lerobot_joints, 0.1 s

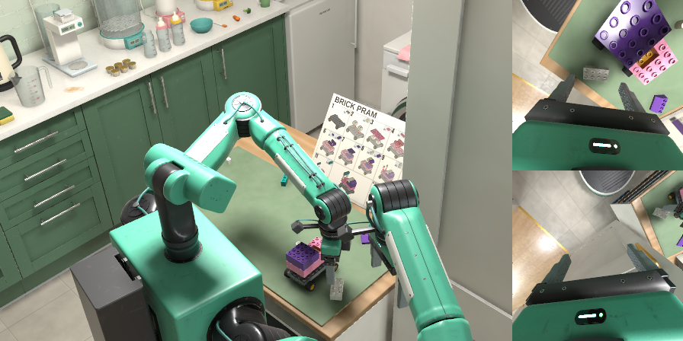R joints 134 65 -92 125 -52 109 -96, 364 -294 352, 0 0 -100, 30 96 0, 110. L joints 108 20 -109 114 101 -72 42, 464 10 96, 0 0 -100, 74 67 0, 86. Torso joints 643. Base. Camera -309 -966 1314, 41 70 -58, 83 -55 -8
{"right_j1.pos": 133.6, "right_j2.pos": 64.9, "right_j3.pos": -92.1, "right_j4.pos": 125.3, "right_j5.pos": -52.1, "right_j6.pos": 108.5, "right_j7.pos": -96.3, "right_grip.pos": 100, "left_j1.pos": 107.9, "left_j2.pos": 19.5, "left_j3.pos": -108.7, "left_j4.pos": 113.6, "left_j5.pos": 100.8, "left_j6.pos": -72.1, "left_j7.pos": 42.1, "left_grip.pos": 79, "t1.pos": 643.3, "forward.pos": 0.0, "left.pos": 0.0, "turn_left.pos": 0.0}

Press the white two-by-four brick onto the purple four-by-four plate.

{"right_j1.pos": 133.6, "right_j2.pos": 64.9, "right_j3.pos": -92.1, "right_j4.pos": 125.4, "right_j5.pos": -52.1, "right_j6.pos": 108.5, "right_j7.pos": -96.2, "right_grip.pos": 100, "left_j1.pos": 105.0, "left_j2.pos": 18.0, "left_j3.pos": -110.6, "left_j4.pos": 112.5, "left_j5.pos": 97.1, "left_j6.pos": -69.7, "left_j7.pos": 46.4, "left_grip.pos": 79, "t1.pos": 643.5, "forward.pos": 0.0, "left.pos": -0.1, "turn_left.pos": 0.0}
